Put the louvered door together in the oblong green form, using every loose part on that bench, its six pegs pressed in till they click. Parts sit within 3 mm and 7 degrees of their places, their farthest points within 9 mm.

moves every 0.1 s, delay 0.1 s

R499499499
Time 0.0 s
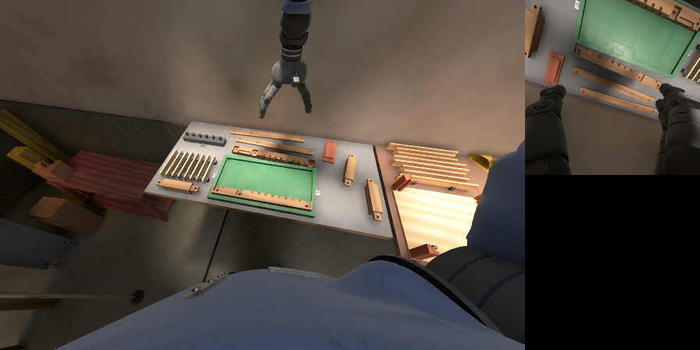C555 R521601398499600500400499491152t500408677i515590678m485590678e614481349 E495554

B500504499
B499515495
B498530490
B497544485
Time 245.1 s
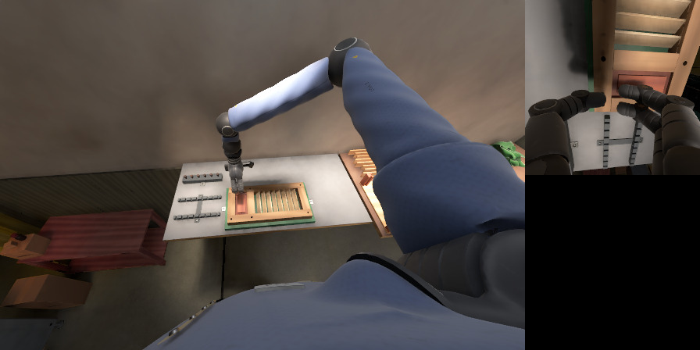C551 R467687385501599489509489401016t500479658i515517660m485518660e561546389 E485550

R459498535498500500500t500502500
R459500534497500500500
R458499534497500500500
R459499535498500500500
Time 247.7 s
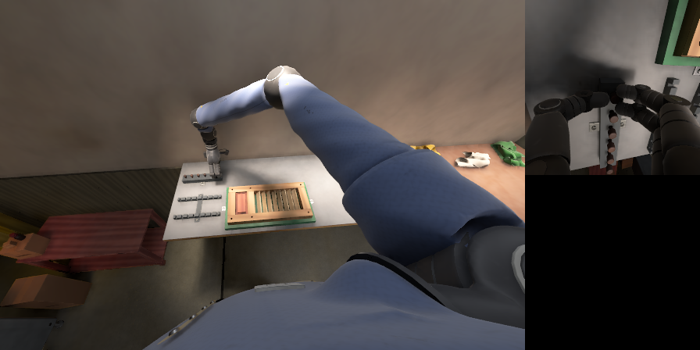C551 R434701415502598480509480403007t500484658i515514660m485514660e516561384 E485550

Rt500498500i500495500m500500501
Rt500499499i500499499m500500499
R500499498t500502498i500499498m500498498
Rt500505498i500498498m500497498
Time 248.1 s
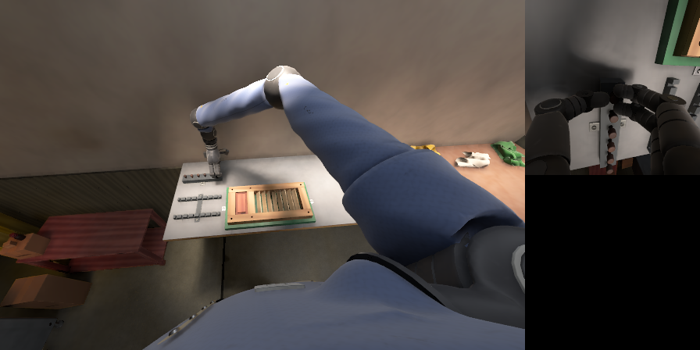C551 R434701415502598480509480403005t500484659i515510661m485512660e516561384 E485550

R500495498t500503499m500498499
R500487499t500503499m500498499
R500480498
R502476496m500497499
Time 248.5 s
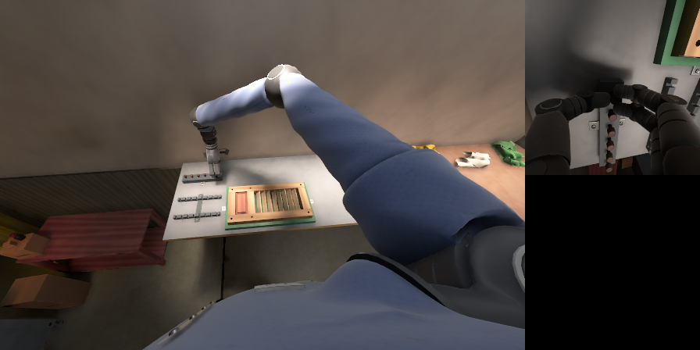C551 R435699415502598480509480403003t500486658i515511660m485512659e517560384 E485550

R508476487i500497499
R518479476t500503499
R528485464
R532489459t500504498m500497499
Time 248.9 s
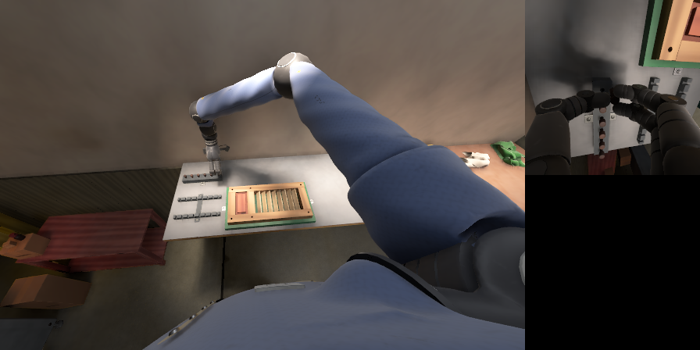C551 R439690410502598480509480402002t500486658i515510660m485511659e526553386 E485550

R534492456i500497498e541492505
R533493456t500504498m500496499
R527496464i500496498
R519503474
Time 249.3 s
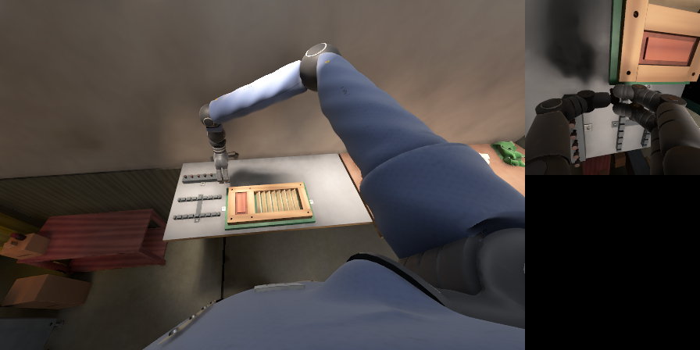C551 R452687393501598481509481402002t500486658i515510660m485511660e544549389 E485550

R510505485
R503504493
hold
hold
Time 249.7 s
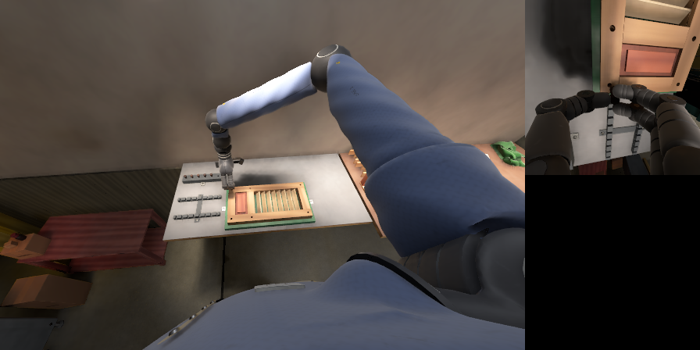C551 R457688386501598480509480402001t500486658i515509659m485511660e550550390 E485550

hold
R501499499501500500500
R502501499503500500500
R503502499504500500500
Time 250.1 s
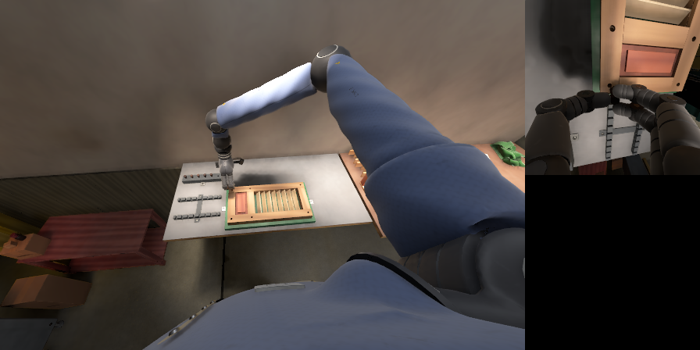C551 R457689386501598480509480402001t500486658i515509659m485511660e550550390 E485550

R503502499504500500500
R501503499
R499503499
R499503499
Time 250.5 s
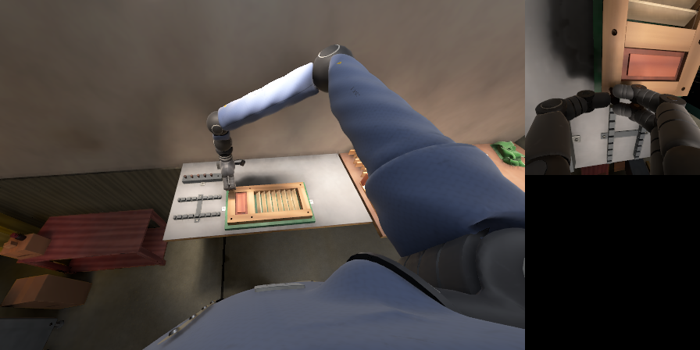C551 R459690387501599485509484402001t500486658i515509659m485511660e551550390 E485550

R499503499
R499503498
R499499499
R500498498
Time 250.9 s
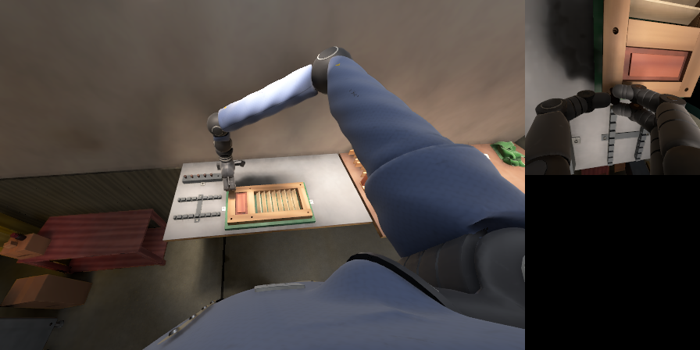C551 R458692387501599484509484402001t500487658i515509659m485511660e551551390 E485550

hold
hold
hold
hold
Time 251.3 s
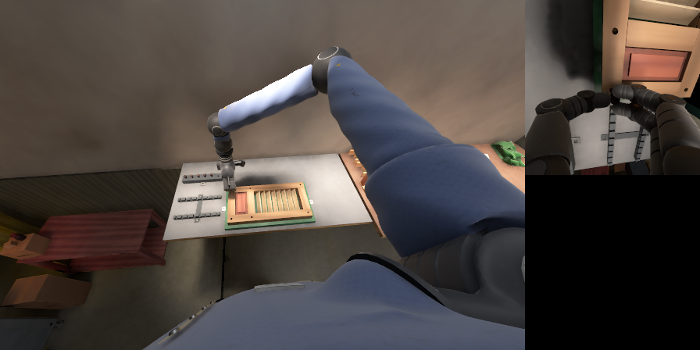C551 R459691386501599484509484402001t500487658i515509659m485511660e551551390 E485550

R499498499
R499495499
R498492499
R497491498
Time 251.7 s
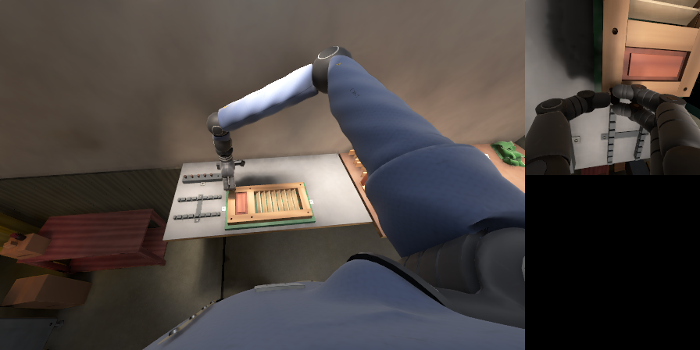C551 R458690387501599484509484402001t500487658i515509659m485511660e551551390 E485550

R495493498
R496496498
hold
hold
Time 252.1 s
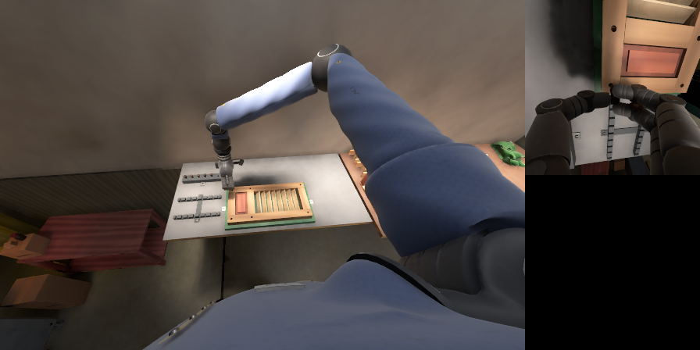C551 R457688386501599484509484402001t500487658i515509659m485511660e550550390 E485550

hold
R502500499499500500500
R503501500
R504502500499500500500
R503502499
